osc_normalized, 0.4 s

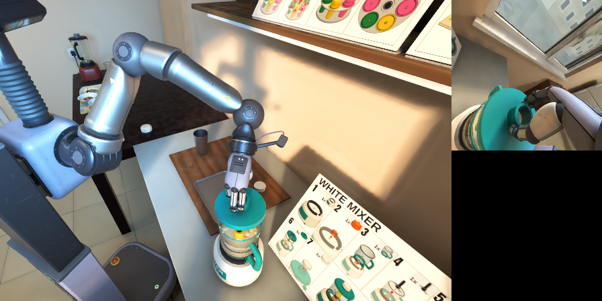R 132 -554 301, 0 0 -100, -99 -16 0, 35, tips 13 13 104, 20 61 105, 5 61 105, -8 36 47. Base. Camera -191 -677 726, 70 35 -62, 44 -90 -1

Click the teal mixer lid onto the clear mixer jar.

[-0.005, -0.010, -0.095, 0.000, 0.000, 0.000, 0.50, 0.000, 0.000, 0.000, 0.000, 0.000, 0.000, 0.000, 0.000, 0.000, 0.000, 0.000, 0.000, 0.000, 0.000, 0.000]
